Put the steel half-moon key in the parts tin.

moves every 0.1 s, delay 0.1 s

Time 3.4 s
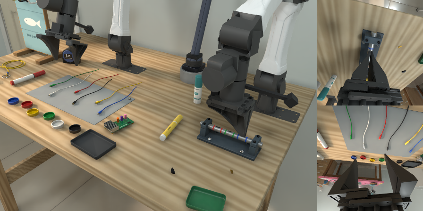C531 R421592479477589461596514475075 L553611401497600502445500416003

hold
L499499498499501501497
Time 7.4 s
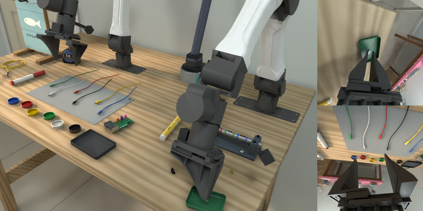C531 R421592479477589461596514475075 L525618356471588462452452427011

L506455509500499499524
L505441511498498501500
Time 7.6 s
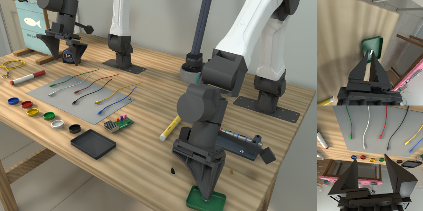C531 R421592479477589461596514475075 L526617358472589464451454426011

L507438515
L513451523498498500500
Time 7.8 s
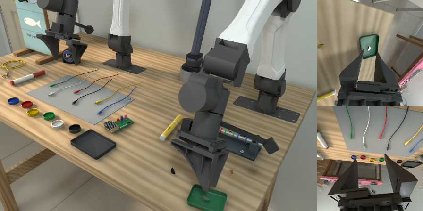C531 R421592479477589461596514475075 L526610358472588463451453426035

L516469526
L515486522502499497500
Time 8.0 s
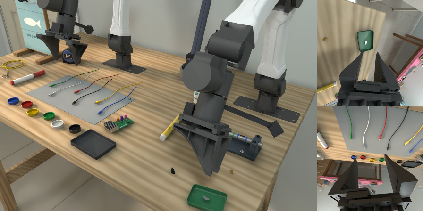C531 R421592479477589461596514475075 L527602360470587460453450428035

hold
hold
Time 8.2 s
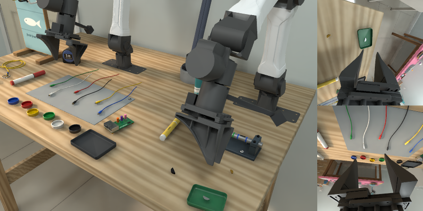C531 R421592479477589461596514475075 L528598362469586460453449428035

hold
hold
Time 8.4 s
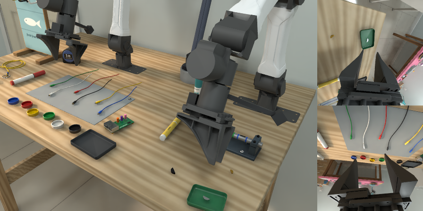C531 R421592479477589461596514475075 L529599363470587461452451427035

hold
hold
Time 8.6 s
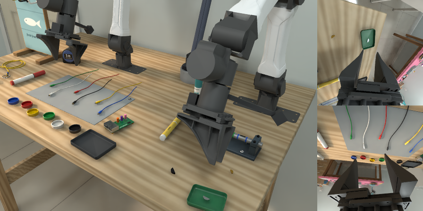C531 R421592479477589461596514475075 L529600363470587461452451427035

hold
hold
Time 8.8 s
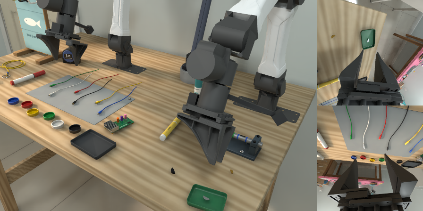C531 R421592479477589461596514475075 L529600363470587461452451427035

hold
hold
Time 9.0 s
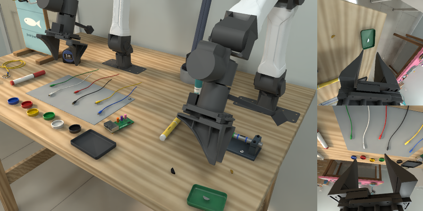C531 R421592479477589461596514475075 L529600363470587461452451427035

hold
hold
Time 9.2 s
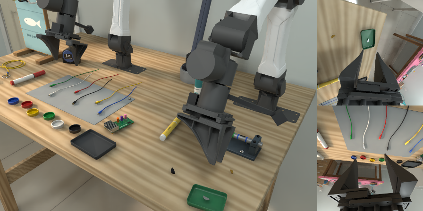C531 R421592479477589461596514475075 L529600363470587461452451427035

done
